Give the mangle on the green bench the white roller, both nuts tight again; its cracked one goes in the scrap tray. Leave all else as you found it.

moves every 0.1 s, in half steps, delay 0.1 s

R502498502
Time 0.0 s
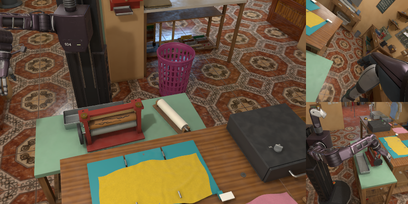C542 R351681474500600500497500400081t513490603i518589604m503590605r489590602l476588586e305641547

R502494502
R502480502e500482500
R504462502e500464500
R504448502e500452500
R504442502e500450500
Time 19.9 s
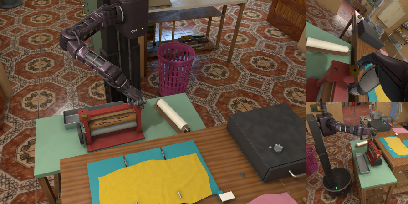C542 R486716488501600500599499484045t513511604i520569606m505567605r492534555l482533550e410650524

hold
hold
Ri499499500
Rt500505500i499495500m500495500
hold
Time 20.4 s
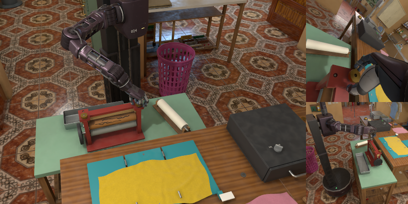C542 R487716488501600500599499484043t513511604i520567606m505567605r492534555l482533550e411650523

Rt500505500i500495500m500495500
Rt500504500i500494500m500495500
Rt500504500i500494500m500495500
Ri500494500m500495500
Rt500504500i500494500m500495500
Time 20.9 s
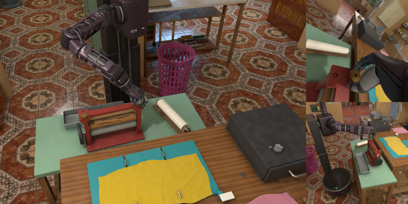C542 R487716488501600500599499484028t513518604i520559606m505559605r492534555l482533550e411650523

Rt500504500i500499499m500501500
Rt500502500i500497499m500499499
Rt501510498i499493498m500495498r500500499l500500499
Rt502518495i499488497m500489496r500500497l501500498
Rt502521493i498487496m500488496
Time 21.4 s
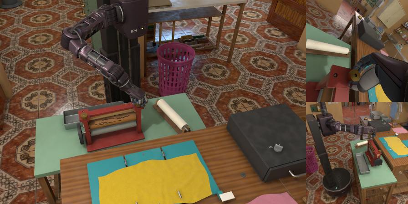C542 R487716488501600500599499484025t513520604i520557605m505558605r492534554l482533549e411650523

Rt502521493i498486496l501500498
Rr500500498l500500498
Rm499489496r500500498
Rr500500498l500500498
hold
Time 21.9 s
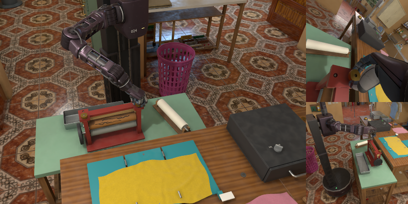C542 R487716488501600500599499484024t512521604i520557605m505557605r492533551l482533546e411650523

R500496504r500500498l500501498
R500484502
R500470502
R500458504r500501498l500501499
R502456506
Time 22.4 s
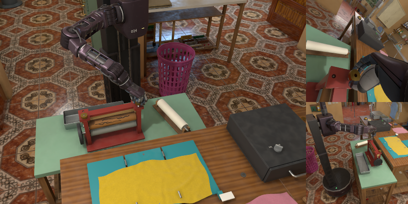C542 R487712488501600500599499484023t512520604i520557605m505556605r492534549l482534544e410649524

R505468534500496500500
R508486570500490500500
R509502600500486500500t503521494m500491497r499501499l500501499
R511512610500484500500e480498511
R509536604500484500500e490504506
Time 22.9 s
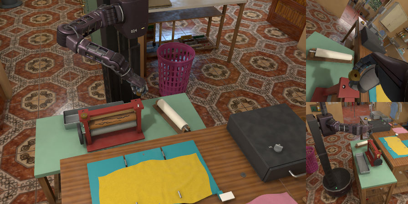C542 R488709505501600500600499492024t512520604i520556605m505556605r491535547l482535543e405647527

R509564588502488500500e500518498
R506590570502490500500e508540492
R506600552
R505606540500494500500
R503608536
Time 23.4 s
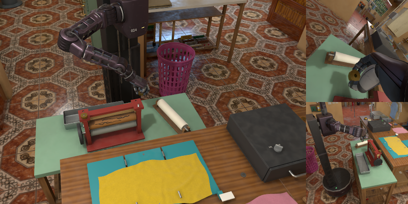C542 R490730521500600500600500500024t512520604i520556605m505556605r491535547l481536543e408655525

R503610532500496500500
R503610532500496500500
R503608530500496500500
R503600528498496500500
R501580520t504522493r500501500
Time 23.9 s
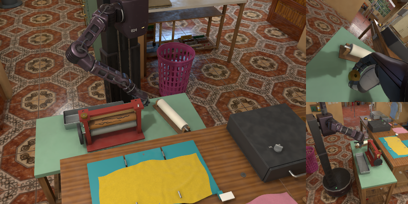C542 R490757528500600501600500503024t512520604i520556605m505556605r491535547l481536543e415672524

R502560510
R502538502
R500524500500500500500t502519494i499489497m500493497
R500512500t501508498i499495499m500497499
R502504502t500499500i500501500m500501500
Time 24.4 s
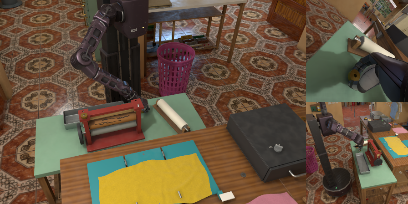C542 R490767529500600500600500504024t513520604i520557606m505556605r491536547l481536543e418679525

Rt500497500i500503500m500503500
Rt500496500i500505500m500505500
Rt500491500i500511500m500511500r500498502l501498502
Rt500493500i500509500r500497503l500499502
R500500502i500505500m501506500r500500504l500499504
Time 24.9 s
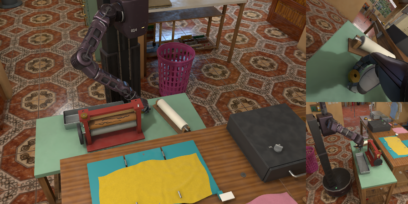C542 R490767530500600500600500504042t513512604i520567606m505566605r491534549l482534544e418679525

Rt500499500r500500503l500499502
Rr500500502l501498503
Rr500500502l501499503
Rr500500502l501500503
hold
Rr500500502
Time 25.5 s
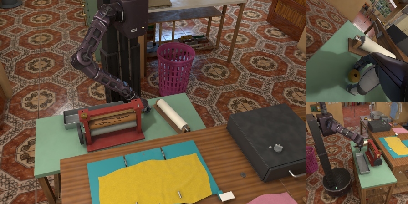C542 R490767530500600500600500504045t513510604i520567606m505568605r491534554l482533549e418679526

Rl500500501
Rr500500502
R500488502
R500458502
R498428498500502500500
R490408490500510500500
R480400483500516500500
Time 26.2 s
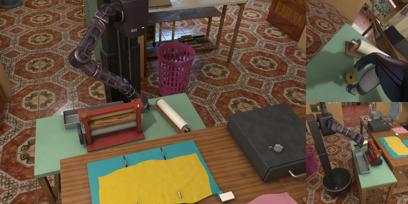C542 R490758529500600500600500503045t513510604i520567606m505568605r491534555l482533550e413672525

R475394479500520500500
R475388477500522500500e441440520
R475386477500522500500e443440524
R473392475500522500500
R467396469500526500500
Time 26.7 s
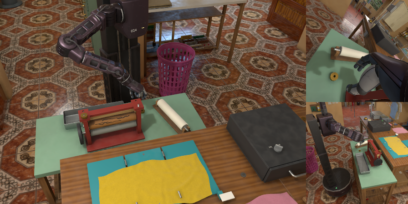C542 R483731523501600500599499485045t513510604i520567606m505568605r491534555l482533550e398658531

R461408465500532500500
R455422459502536500500
R451440455502540500500
R449460450500540502500
R449474452500542502500
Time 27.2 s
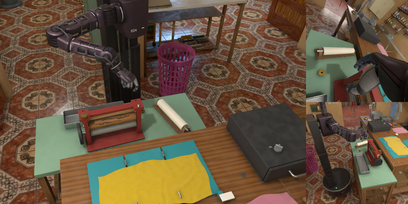C542 R472711513501600500590499456045t513510604i520567606m505568605r491534555l482533550e387654540

R451484455500540502500
R453492457500542500500
R453498455498540500500
R451500455498542500500
R451500455500540502500
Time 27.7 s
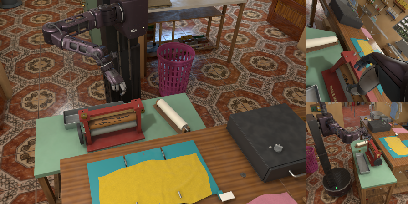C542 R460708501501600500569499428045t513510604i520567606m505568605r491534555l482533550e382655545

R451500453500540502500
R451500453500540500500
R451500455500542500500
R451498455500542500500
R451498455498540502500
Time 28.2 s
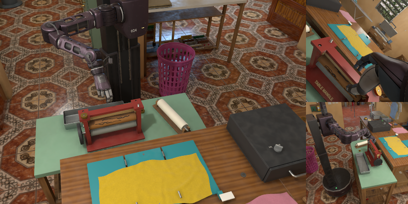C542 R447708489501600500540500408045t513510604i520567606m505568605r491534555l482533550e381655546

R451498455498540502500
R451500455498540502500
R451500455500542500500
R455500457500540500500
R459500461500540500500
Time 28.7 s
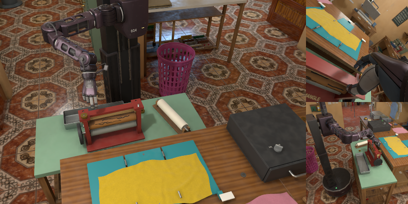C542 R435708477501600500506500400045t513510604i520567606m505568605r491534555l482533550e383654545

R463500465500538502500
R465502467500530502500
R469502471498520502500
R480502483498510500500
hold
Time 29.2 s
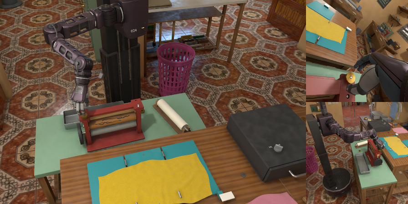C542 R426709468500600500480500402045t513510604i520567606m505568605r491534555l482533550e385654542

hold
hold
hold
R502518500
R502534500502498502500
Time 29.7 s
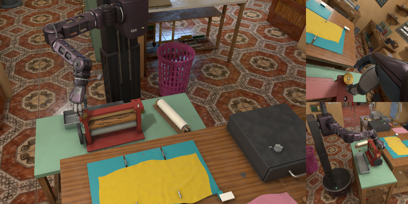C542 R425710468500600499479499402045t513510604i520567606m505568605r491534555l482533550e385654542

R504542500
R504536500
R502522502
hold
hold
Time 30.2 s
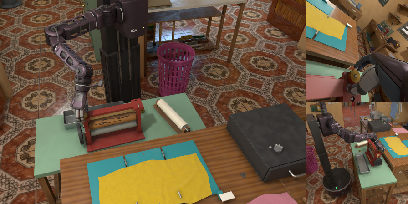C542 R426717468499600500480500402045t513510604i520567606m505568605r491534555l482533550e387655540

Rt500505500i500495500m500495500
hold
Rt500505500i500495500
Rt500504500i500494500m500495500
Rt499504500i500494500
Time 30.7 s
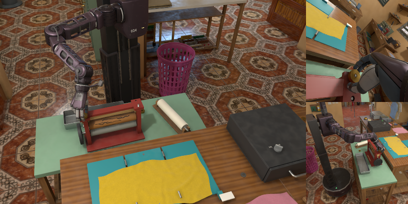C542 R426717468499600500480500402034t513516604i520561606m505562605r491534555l482533550e387655540

Rt499504500i500494500m500495500
Rt500504500i500493499m500495500
Rt500504500i500499499m500495500
Rt501505499i499495499m500498499
Rt502518495i498490497m499493497r500500498l500500498
Rt503528490i498484495m499488494
Rt503526491r500500497l501500498
Rt503527490i498483494m500487495l501500498
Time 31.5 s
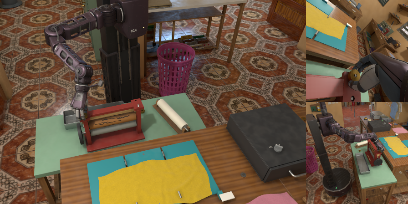C542 R426717468499600500480500402023t512521604i520557605m505557604r492534554l482533548e387655540

Rr500500498
Rt503528489i497482494r500500498l500500498
R504498502r500500498l500500498
Rt504529488r500500498
Rm500487495r500500498l500501498
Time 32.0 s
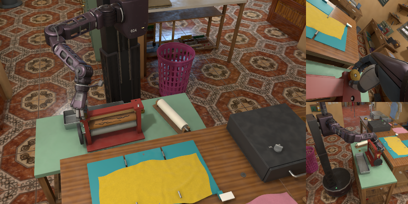C542 R426717468499600500480500402023t512521604i521556605m505556605r492534551l482533546e387655540

R504498502500478500500t504530488i496481494r500501498
R504500502500440500500r500501498l500501498
R502500502500414500500
R502500502500408500500
R502500502500414500500
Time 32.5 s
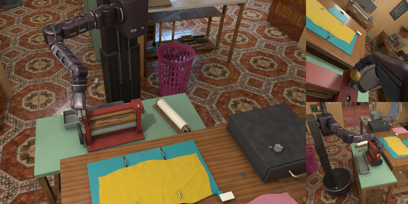C542 R426717468499600500521500402023t511521604i520556606m505557605r492535548l482534543e383655544

R502500502500416500500t506530488i498481493m499486494r500501499l500501499
R502500502500418500500
R502500502500412500500
R502500502500406500500
R504498502498418500500
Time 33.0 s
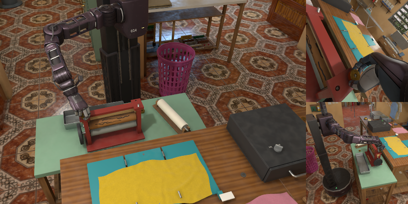C542 R426717467499600500581501441023t513521604i521556606m505556604r492536547l482535542e388656539

R504498502498452498500
hold
hold
hold
hold
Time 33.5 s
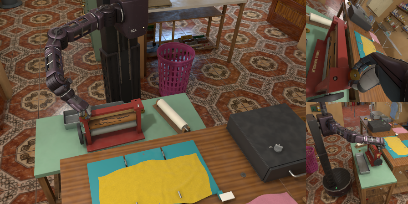C542 R426717467500600499594499467023t513521604i520556606m505555604r492536547l482535542e391657536

Rt502525491i497485495m500490496
Rt501510498i499494499m500496499
Rt500499500i500501500m500501500
Rt500497500i501503500m500503500
Rt500496500i500505500m500505500
Rt500490499i500513499m500512500r500498502l500499501
Rt500492499i499509499m500510500r500499505l500498504
Rt500495500m500506500l500499503
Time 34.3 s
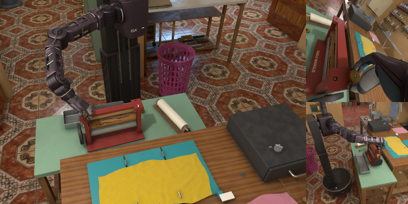C542 R426717467500600499594499467043t513511604i521567605m505566605r492534549l482534544e391657536

Rr500500503l501499505
Rt500501500r500500502
R502500502500504502500t500501500l500500502
R500500502502534502500m501500500r500500502l500500501
R500500504502570502500l500500501
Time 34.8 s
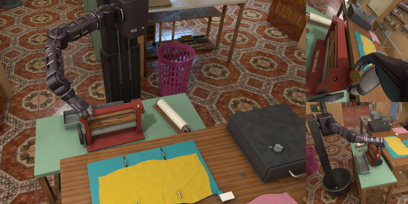C542 R426718467499600500591501459045t513511604i520568605m505568605r492534553l482533548e390657537

R498496508498574500500r500500502
R494496514496544498500l500500501
R495498524
R507500542
R508498552
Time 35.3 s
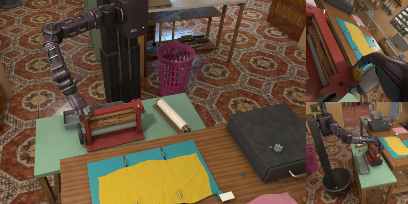C542 R425717472500600499573499431047t513511604i520568605m505571605r492534555l482533550e382655545

R490498554m500496500
R465498537m500494500
R446500510502500500500m499492499
R443500480m498492499
R453502453m497494499
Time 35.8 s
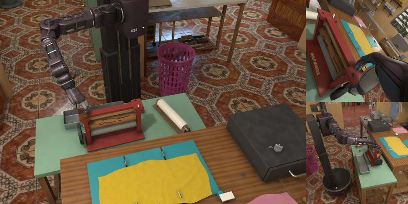C542 R417717478500600499573499432043t513511604i520568605m507565604r492534555l482533550e378654551

R482504441
R514500446m499501501
R541500465i500504501m500503501
R560500494i501506501
R563498524i502507501
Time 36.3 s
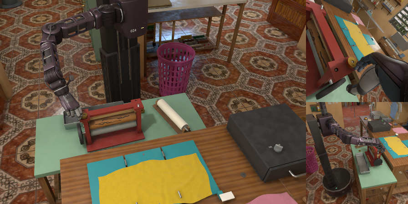C542 R419717467500600499572500431043t513511604i517565605m505566605r492534555l482533550e383655544

R555498552i503505500
R524496563i502499500m500501500
R490498558i500498500m501497499
R463498537i500498500m501495499
R446500508i500498500m500495499
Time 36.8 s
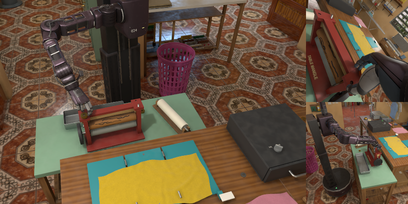C542 R423717479500600499573500432047t513511604i520569605m506571605r492534555l482533550e378654551

R445500478m499495499
R453500453i500499500m498495500
R480504439m498500501
R512504446m498501501
R541500467i500504500m499502500
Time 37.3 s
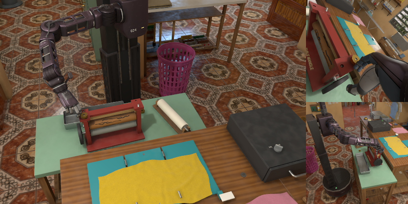C542 R414717469500600500573500432041t513511604i520563605m505565605r492534555l482533550e382655546

R560500494i500506500m500502500
R563498522i501508500
R557498552i503507500m500501500
R526496565i503500500
R490498560i501498500
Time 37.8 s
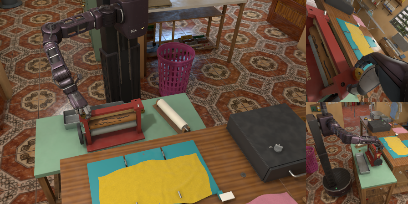C542 R426717474499600499573500431048t513511604i520571605m505572606r492534555l482533550e381654547

R463498537i500497500
R446498506m500495499
R445500476
R453502451m498495500
R480504441m498500501
